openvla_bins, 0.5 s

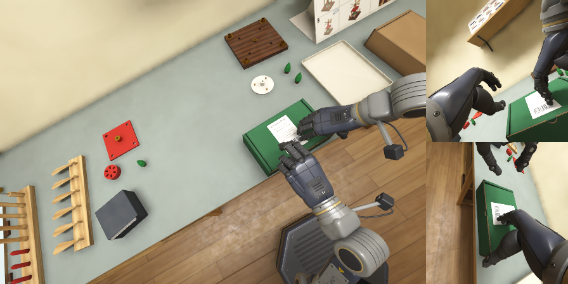R 333 -17 585, 27 27 92, -96 0 29, 96, tips 15 -12 123, 21 104 125, 4 105 125, -13 107 122, -28 104 102. L 197 31 498, -23 -39 89, 45 77 45, 31, tips 15 -23 125, 24 -70 125, 6 -69 125, -10 -40 66, -22 -39 60. Base. Camera 1484, -18 -35 -92

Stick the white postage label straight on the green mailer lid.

162 96 73 128 128 128 255 128 128 128 128 128 128 128 128 128 128 128 128 128 128 128 128 128 128 128 128 128 83 128 128 128 128 128 128 128 128 128 128 128 128 128 128 128 128 128 128
